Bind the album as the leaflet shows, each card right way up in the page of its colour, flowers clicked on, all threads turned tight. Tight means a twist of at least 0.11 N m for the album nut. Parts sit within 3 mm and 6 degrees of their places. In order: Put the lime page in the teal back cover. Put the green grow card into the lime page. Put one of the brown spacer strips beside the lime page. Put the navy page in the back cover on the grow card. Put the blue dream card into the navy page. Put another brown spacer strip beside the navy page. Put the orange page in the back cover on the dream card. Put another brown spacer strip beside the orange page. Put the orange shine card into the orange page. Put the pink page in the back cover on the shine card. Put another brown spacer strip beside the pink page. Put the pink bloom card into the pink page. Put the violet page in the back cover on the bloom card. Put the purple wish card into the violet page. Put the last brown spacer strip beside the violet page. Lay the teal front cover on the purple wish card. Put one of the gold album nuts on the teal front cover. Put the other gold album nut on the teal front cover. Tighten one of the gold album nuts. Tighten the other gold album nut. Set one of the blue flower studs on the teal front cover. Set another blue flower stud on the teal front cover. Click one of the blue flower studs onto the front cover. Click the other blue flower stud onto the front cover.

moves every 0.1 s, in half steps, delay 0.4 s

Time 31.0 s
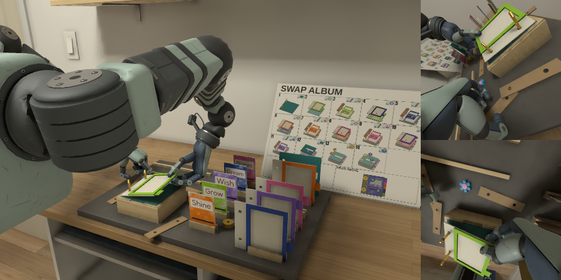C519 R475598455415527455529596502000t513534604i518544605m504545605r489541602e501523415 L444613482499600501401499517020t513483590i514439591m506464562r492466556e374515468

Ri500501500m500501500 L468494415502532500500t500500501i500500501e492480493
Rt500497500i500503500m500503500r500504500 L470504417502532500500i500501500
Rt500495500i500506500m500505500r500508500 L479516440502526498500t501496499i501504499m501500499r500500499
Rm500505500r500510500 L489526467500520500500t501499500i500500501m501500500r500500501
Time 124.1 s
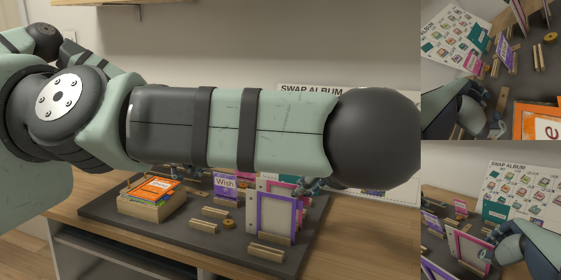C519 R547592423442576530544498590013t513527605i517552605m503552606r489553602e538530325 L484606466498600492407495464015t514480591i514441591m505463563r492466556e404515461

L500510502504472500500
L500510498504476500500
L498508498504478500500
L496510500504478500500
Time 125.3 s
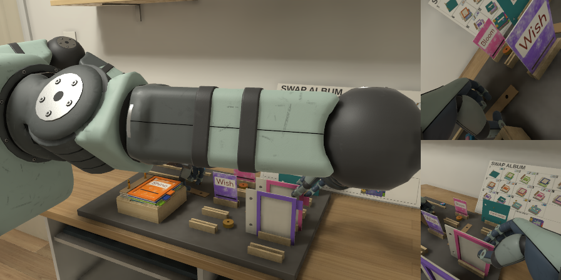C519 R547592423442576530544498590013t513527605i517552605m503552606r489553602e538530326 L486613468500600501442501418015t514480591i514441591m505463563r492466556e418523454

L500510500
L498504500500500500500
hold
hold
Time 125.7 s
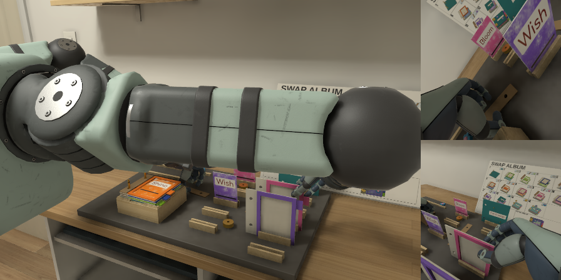C519 R547592423442576530544498590013t513527605i517552605m503552606r489553602e538530326 L486615469500600501442501419015t514480591i514441591m505463563r492466556e418524454

L498500498
L498502498
L498498500
hold
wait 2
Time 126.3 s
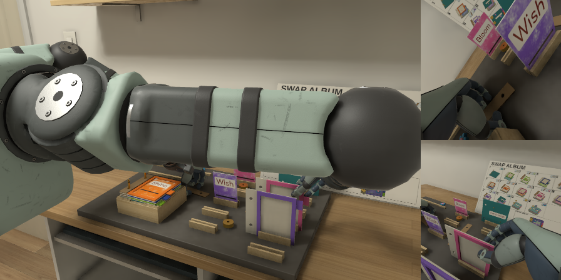C519 R547592423442576530544498590013t513527605i517552605m503552606r489553602e538530326 L486617469500600501442501419015t514480591i514441591m505463563r492466556e419525453

L496498498
hold
Rt500501500i500501501m500499500 Lt500499500
Rt500504500i500497501m500495500r500497500 L498500500t500496500i500503501
Rt500506500i500495500m500494500r500496500 Lt500495500i500505501
Ri500493500m500494500r500496500
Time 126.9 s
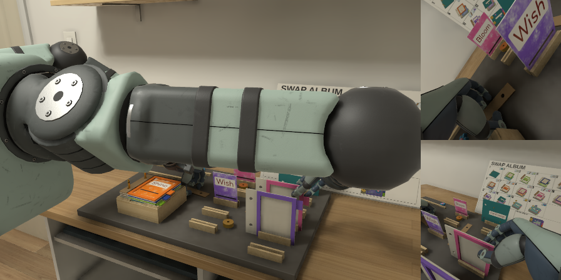C519 R547592423442576530544499590013t513527605i517552605m503552606r489553602e538530326 L486617469500600501442501419015t514480591i514441591m505463563r492466556e419525453

Rt500505500i500493500m500494500r500496500 L496502498i501505500
Rt500505500i500494500r500496500 Li501506500
Rt500503499i500497499m501499499r500494500 Lt500501499i500503499m500500499r500500499
Rt501508497i500496498m501498498r500492500 Lt500499498i500504498m500500497r500500497
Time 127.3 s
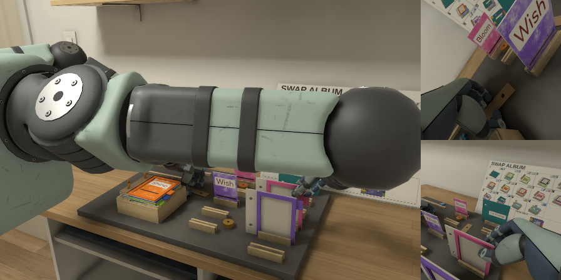C519 R547592423442576530544498590007t513530605i517550606m503548606r489551602e538530326 L486617469500600501442501419011t514477591i514443592m505463563r492466556e419525453

Rt501513494i499494496m501496497
Ri499493497r501498499 Lt501495498i501504498m500500497
Rt501514495m500496498r501496498 Lt501496499m500500497r500500498
Rt502513495 Lr500500498
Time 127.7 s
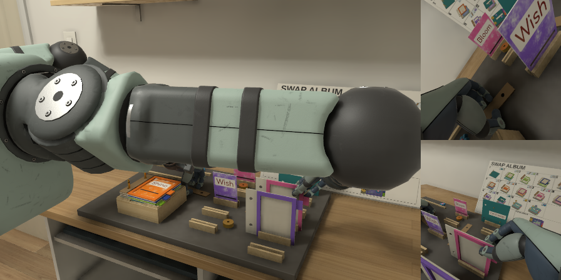C519 R547592423442576530544498590000t513532605i518545606m503544606r489546602e538530326 L486617469500600502442501419009t514476591i515446592m505463562r492466556e419525453

Rr501497499 Lm500500497r500500498
Rr501496498
Lm500500497r500499498
hold
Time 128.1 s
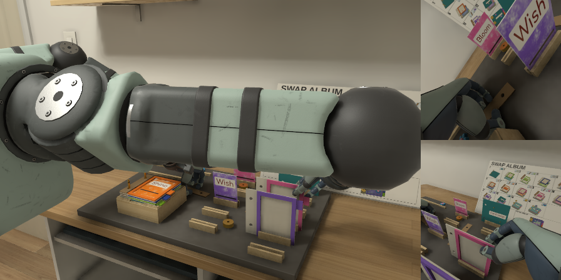C519 R547592423442576530544498590000t513534604i517544605m504544605r489543603e538530326 L486617469500600501442501419009t514476590i515446591m505463559r492466552e419525453

hold
R496480498
R496454500 Lm500499500r500499499
R490426503 L498490498
R481404507 L498476498
R471402512494500502500 L496456498500506500500
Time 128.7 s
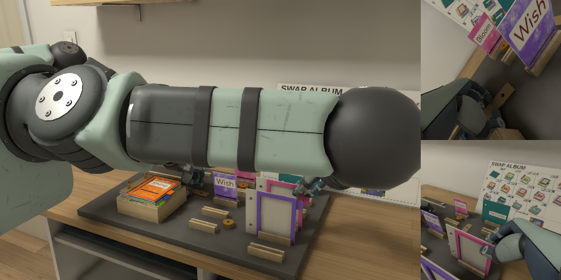C519 R547592423442576530544498590000t513534604i517544605m503544605r489543602e538530326 L486617469500600501442501419009t514476590i515446591m505463554r492465549e419525453

R456412519486500505500 L496438500498516500500
R444434526477500508500 L494436502498526500500
R436460529471500514500 L488444501498534500500
R436482529467500515500 L476458502498536500500
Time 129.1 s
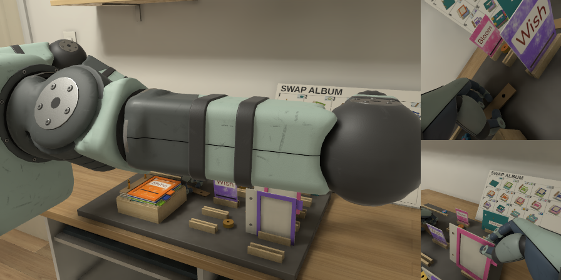C519 R545578424442576530544498590000t513534604i517545606m503543605r489541601e537532322 L486615469500600501442501419010t515476591i515446591m505462554r492464548e418524454

R436492529467500515500 L462468503498536500500
R436504529467502513500 L450476500496536498500
R436516527467502513500 L444480500496536498500e424488528
R438524527469502516500t500512496i500492497m500498500r501499500 L442482501498536500500
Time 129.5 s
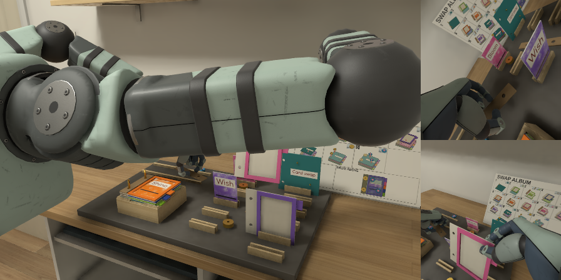C519 R534563429437576518544516588000t513534604i517545606m503543605r489541601e538518330 L485602469499600500428500431010t515476591i515446591m505462554r492464548e411513456

R440528527469502516500 L442484503498536500500
R440532525467500513500 L444484504498536500500
R440530527467500513500 L444482502498536500500
R438530527467502513500 L442482501498536500500
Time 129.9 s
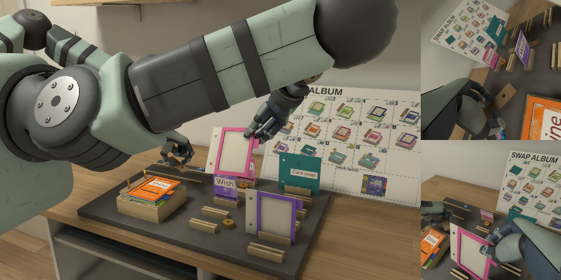C519 R520564435429571499542543580000t513534604i517545606m503543605r489541601e537505347 L475597469500600498412499453010t515476591i515446591m505462554r492464548e396507462

R438530527469502514500 L442484501498538500500
R440532525469502514500 L442482503498538500500
R440532525467502515500 L444482502496536500500
R440532525467502515500 L444484502496536500500
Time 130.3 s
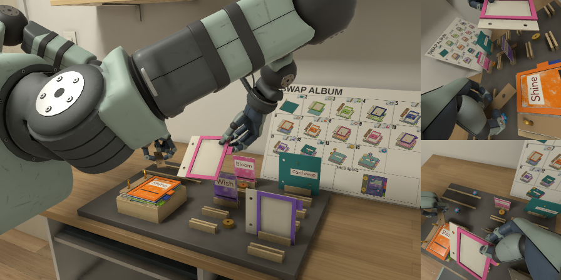C519 R507571441422560483536566566000t513534604i518545606m503543606r490541602e534501366 L463593470499600497402498479010t515476591i515446591m505462554r492464548e381505465

R440532527469502514500 L444484502498536502500
R440532525469502514500 L448488502498536500500e472498496
R440532525467502515500 L454496500498536500500e484506501
R450534520471500514500 L468508500498532500500
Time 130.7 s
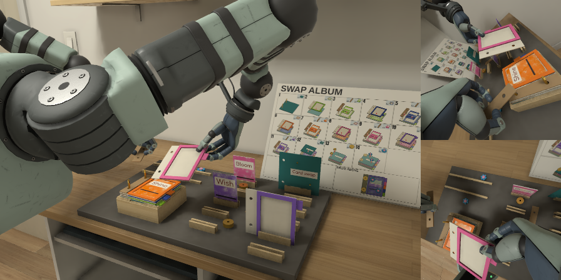C519 R493578447415544471528584547000t513534604i518545606m503543606r490541602e527504384 L451589471498600495400499507010t515476591i515446591m505462554r492464548e369502464

R469536512477500510500 L484520499498526502500
R488526503485502507500 L494520498500516502500
hold
R500500494500500500500 L500500496500502500500
